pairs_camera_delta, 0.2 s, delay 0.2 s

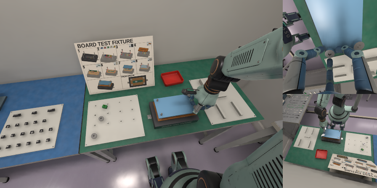R 266 64 588, 0 56 83, 59 -67 46, 36, tips 0 -26 146, 23 13 147, -23 13 146. Base. Head -10 56. Camera 643, 0 -56 -83

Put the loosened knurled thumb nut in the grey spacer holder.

position x=+0 y=+0 z=+0 rotation rx=-0.1 ry=+30.2 rz=+43.8 grip=+1 thumb thumb_x=+0 thumb_y=+0 thumb_z=+0 index index_x=+0 index_y=+0 index_z=+0 middle middle_x=+0 middle_y=+0 middle_z=+0 | base forward=+0 left=+0 turn_left=+0.0
